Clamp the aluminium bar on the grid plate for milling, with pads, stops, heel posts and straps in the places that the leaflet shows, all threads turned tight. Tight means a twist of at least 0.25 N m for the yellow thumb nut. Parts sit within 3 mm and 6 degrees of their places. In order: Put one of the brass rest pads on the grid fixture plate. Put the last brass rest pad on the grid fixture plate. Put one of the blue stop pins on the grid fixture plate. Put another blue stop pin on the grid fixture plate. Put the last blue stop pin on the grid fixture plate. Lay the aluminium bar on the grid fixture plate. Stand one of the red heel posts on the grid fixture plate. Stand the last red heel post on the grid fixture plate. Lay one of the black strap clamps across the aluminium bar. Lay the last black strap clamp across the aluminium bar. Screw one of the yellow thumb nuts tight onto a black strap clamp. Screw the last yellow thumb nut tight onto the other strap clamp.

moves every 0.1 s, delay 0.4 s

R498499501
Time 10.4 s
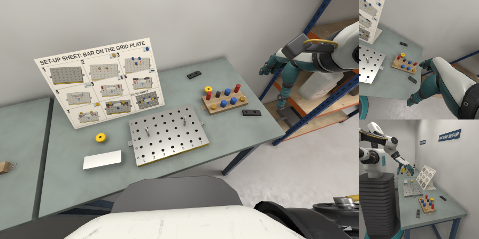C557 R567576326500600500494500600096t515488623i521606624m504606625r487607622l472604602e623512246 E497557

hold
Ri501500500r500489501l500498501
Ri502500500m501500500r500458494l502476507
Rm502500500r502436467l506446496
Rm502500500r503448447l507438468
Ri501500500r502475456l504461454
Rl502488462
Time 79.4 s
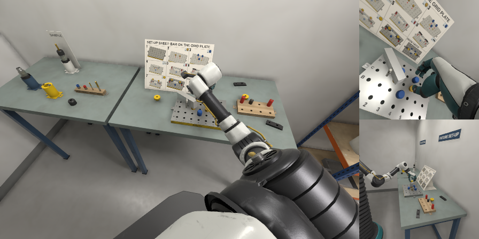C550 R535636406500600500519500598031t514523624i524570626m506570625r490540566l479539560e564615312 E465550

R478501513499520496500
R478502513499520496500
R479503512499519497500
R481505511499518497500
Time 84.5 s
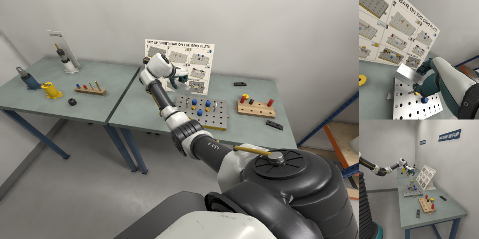C550 R502628415511599512558484580024t515527624i523566625m506566625r490543556l478542551e513607319 E465550

R470506491511488497500
R471509491511488498500
R473511491510488498500
R475514491510488498500
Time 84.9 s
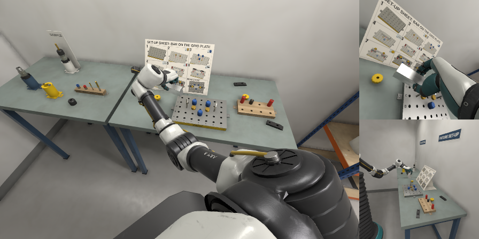C550 R490628413510596527544471585024t515527624i523566625m506566625r490543556l478542551e509613311 E465550

R477516492510488498500
R478519492511488498500
R481522493511488498500
R484524494510488498500
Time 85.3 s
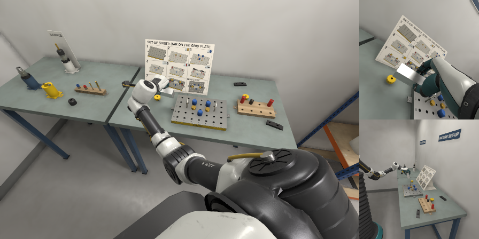C550 R480632411509591540530459586024t515527624i523566625m506566625r490543556l478542551e507618302 E465550

R489526495510488497500
R492527495510488498500
R496526496508491499500
R498522497506494499500
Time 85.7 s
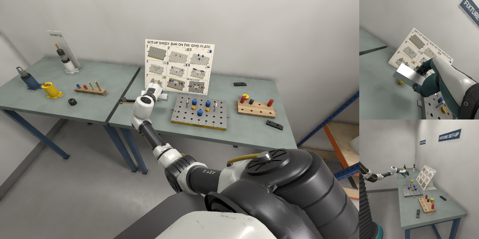C550 R470641409503583555513445582024t515527624i523566625m506566625r490543556l478542551e509622295 E465550

R500514498
R500507498501498500500
R500500499
hold
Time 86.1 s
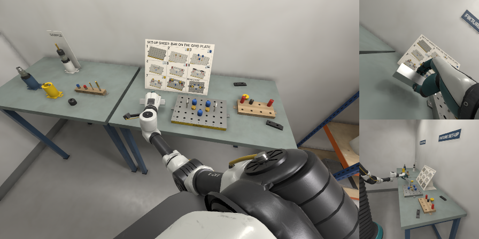C550 R467653408497576565500435576024t515527624i523566625m506566625r490543556l478542551e515626293 E465550

hold
hold
hold
hold
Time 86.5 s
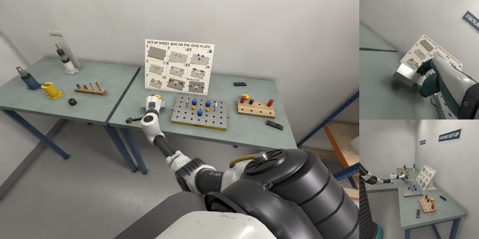C550 R467657408496575565498434575024t515527624i523566625m506566625r490543556l478542551e517626294 E465550

R500499498
R500501498
R500503498
R500501499
R500501498
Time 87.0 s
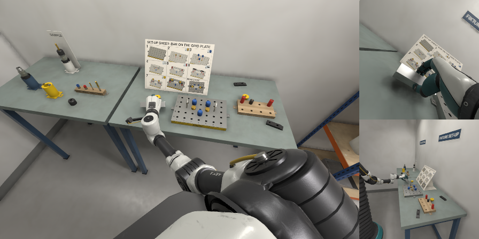C550 R467657408496575565498434575024t515527624i523566625m506566625r490543556l478542551e517626294 E465550

R500500498
R500500498
R500500498
R500500498
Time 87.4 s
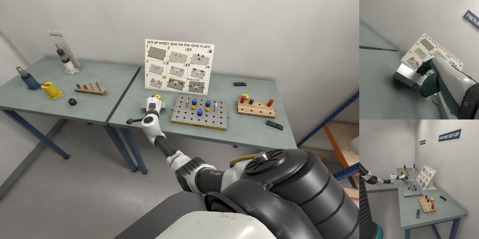C550 R467659408496575565498434575024t515527624i523566625m506566625r490543556l478542551e517626295 E465550

R500500498
R500500499
R500497498
hold
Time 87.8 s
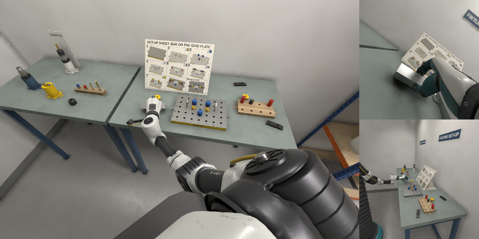C550 R467660408496575565498434575024t515527624i523566625m506566625r490543556l478542551e517625295 E465550

hold
hold
hold
hold
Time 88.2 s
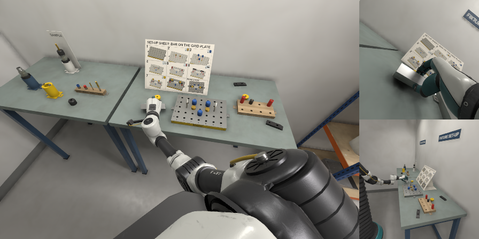C550 R467660408496575566498434575024t515527624i523566625m506566625r490543556l478542551e517625296 E465550

R500498499t502526491i499487496m500488495
Rt501510498i500495499m500495499
Rt500499500i500501500m500501500
Rt500497500i499503500m500503500
Rt500496500i499505500m500505500
Rt500486499i500516500m500516500r500499502l500499501
Rt500478499i501519500m500519500r500498506l501498505
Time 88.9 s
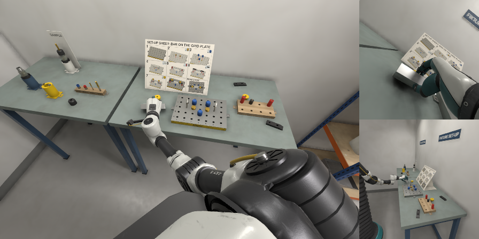C550 R467660408496575566498434575025t515526624i524566625m506566625r490543556l478542551e517625296 E465550

R500498499t501479499r500498504l500498504
Rt501486499r500498507l501498506
hold
Rt500497499r500499505l501499504
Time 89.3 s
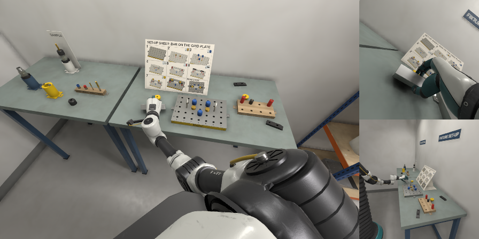C550 R467660408496575566498434575039t515519625i523573625m506572626r490543556l478542551e517625296 E465550

R499500497t500499500r500500502
R499500495t500501500
R500500493t500501500r500500501
R500500493t500501500
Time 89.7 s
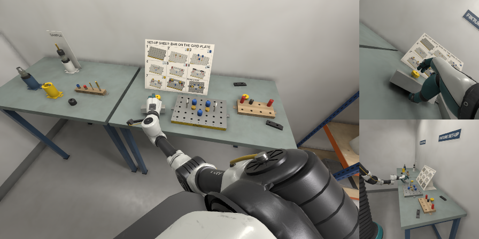C550 R467660408496575566498434575072t515500624i524587625m506587625r490540563l479539557e517625296 E465550

R500499494
R499499494t500499500
R499498494t500499500
R500499494t500500501
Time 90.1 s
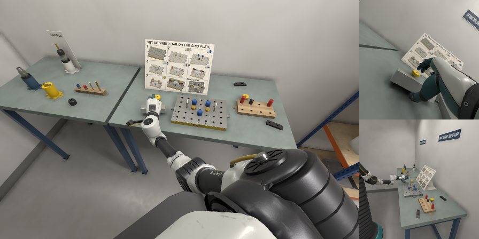C550 R467660407496575566498434575069t515503624i524587625m506587625r490540566l479539559e517626295 E465550

R500498494
R500498495
R499496498497501500500t499499500
R500494501493501499500
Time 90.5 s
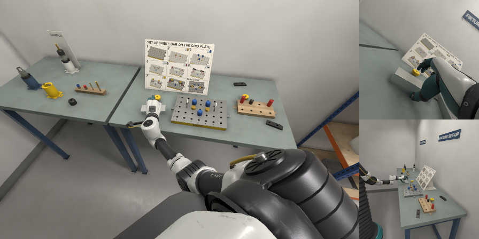C550 R467661405496575566498434575068t515505624i524587625m506587625r490540566l479539559e517627293 E465550

R500490504488501499500
R500489505484500499500t500501500
R499489505481500499500
R499489505480500499500
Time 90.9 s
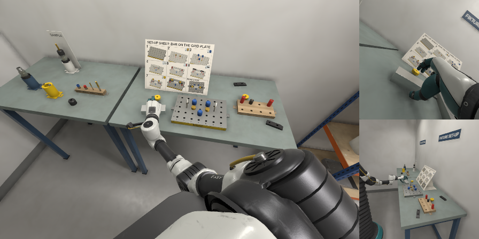C550 R467661404496576565498435576067t515506625i524587625m506587625r490540566l479539559e517627292 E465550

R499490504480501498500
R499491504480501498500
R499492503480500498500
R499493503480500499500
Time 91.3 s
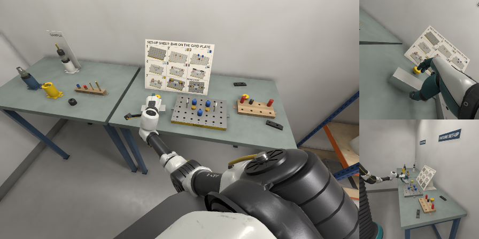C550 R467658405497588548498452588067t515506625i524587625m506587625r490540566l479539559e512625293 E465550

R500495503482500499500
R500497502484500499500
R500498500490500499500
R500496499
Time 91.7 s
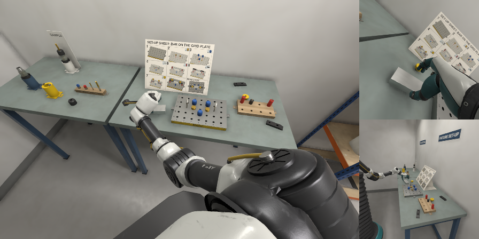C550 R467656406499597523498477597067t515506625i524587625m506587625r490540566l479539559e507618301 E465550

hold
hold
hold
hold
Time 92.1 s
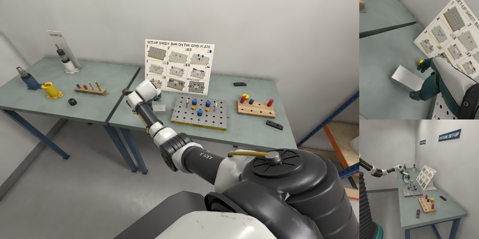C550 R467655407500600501498499600067t515506625i524587625m506587625r490540566l479539559e504611310 E465550

hold
hold
R500498500
hold
hold
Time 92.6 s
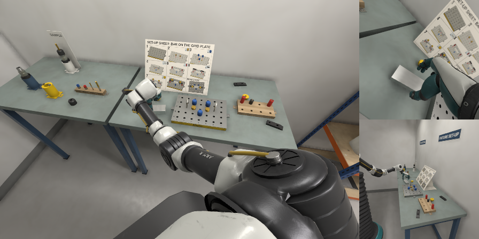C550 R467655407500600501498499600067t515506625i524587625m506587625r490540566l479539559e504611310 E465550

hold
R500509499499500500500
R501518500499501500500
R501522500
R500516500
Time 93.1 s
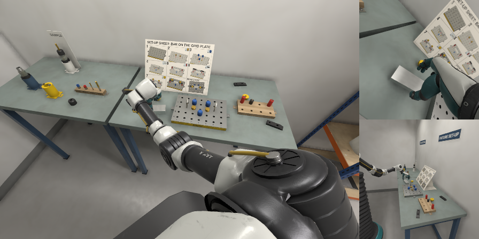C550 R467655407500600501498499600067t515506625i524587625m506587625r490540566l479539559e504610310 E465550

R500510498
hold
R500499498
hold
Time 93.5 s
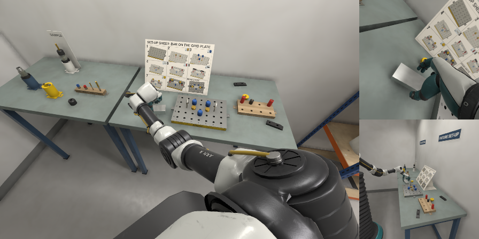C550 R467662408500600500499500600067t515506625i524587625m506587625r490540566l479539559e504610311 E465550

hold
Rt500510500i500488500m500488500
hold
Rt500510500i500488500m500488500
Rt500510500
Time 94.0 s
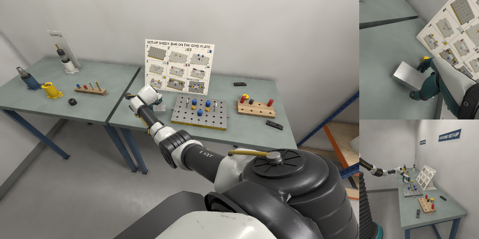C550 R467664408500600500499500600067t515506625i524587625m506587625r490540566l479539559e504610311 E465550

Rt500503499i500498500m500497499
Rt501516497i499492498m500492497r500500498l500501498
Rt502528493i498486497m500486495r500500497l501500497
Rt503531492i498484497m499484495
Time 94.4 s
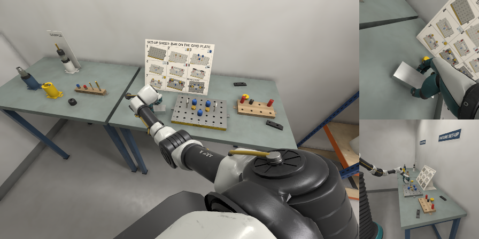C550 R467664408500600500499500600047t515515625i524577626m506577626r490540566l479539559e504610311 E465550

R501490498t503533491i498482496m499482495r500500497l501500497
R502476498500501500500t503532491r500500497
R508459499500502500500i499482496l500500498
R518446500501503501500r500500497l500500498
R532447498500504500500
R543454498500504500500
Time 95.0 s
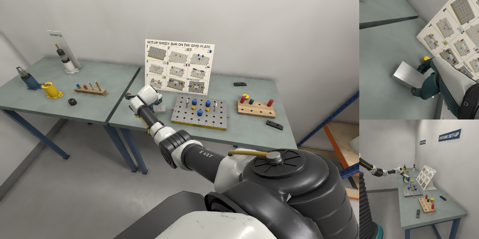C550 R467663407500600499499501600044t515517624i523576625m506576625r490540563l479539556e504610311 E465550

R550462498500504500500t502533491r500501498l500501498
R555469498500504500500
R558475497500505500500
R560480497500505499500t502532492m500484495r500501499l500501499
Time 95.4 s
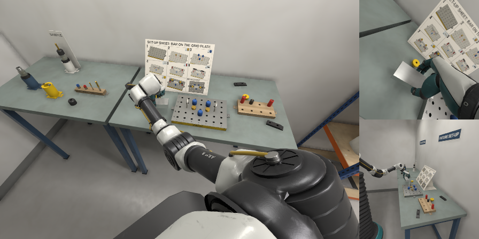C550 R474647407500600500503500600044t516516624i524575625m506575625r490540560l479539553e508612310 E465550

R560484496500504500500
R560488496500504500500t502531492i498484497r499501499
R559493496500504500500
R556497497500504500500
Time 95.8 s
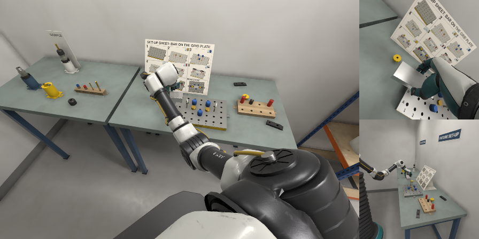C550 R495636406499600500509500600044t515516625i524575625m506575625r490540558l479540552e522616313 E465550

R549501497500504500500t502530492r500501499l500501500
R536505498
R521507498m499485495r500502499
R509506498500501499500
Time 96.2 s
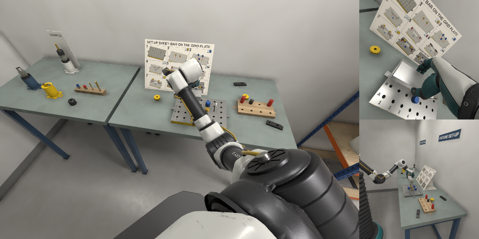C550 R516632406499600500514500599044t515516625i524575625m507575625r490541557l478541551e545617314 E465550

R502503498
hold
R499498499
hold
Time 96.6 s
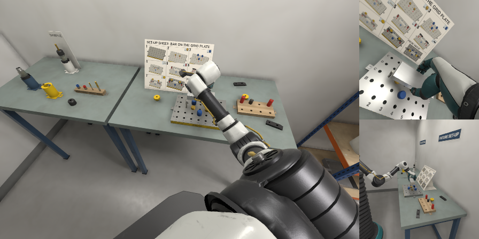C550 R533635405499600500518500598044t515516625i524575625m507575625r490542556l478542551e562615312 E465550

hold
hold
R500506500500499500500
R500515501
